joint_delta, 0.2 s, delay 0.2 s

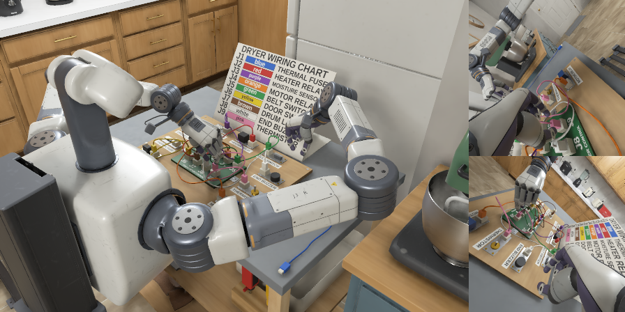R joints 102 43 -96 84 123 -65 -47, 591 -150 123, 4 -1 -100, 14 99 0, 10, tips 15 29 124, 15 64 125, 6 43 74, -10 40 66, -22 39 59. L joints 100 53 -98 123 101 -40 -30, 448 60 82, 26 -14 -96, 5 99 -13, 12, tips 15 -27 124, 15 -65 125, 6 -44 74, -10 -40 67, -21 -39 60. Torso joints 601. Base. Camera -304 -610 789, 65 50 -57, 60 -80 -2

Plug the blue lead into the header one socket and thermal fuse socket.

R507599502556446540431501t500500500i500500500m500500500r500500500l500500500 L573409556423664387542498t500498500i500500500m500500500r500500499l500500500 T501 B500500500
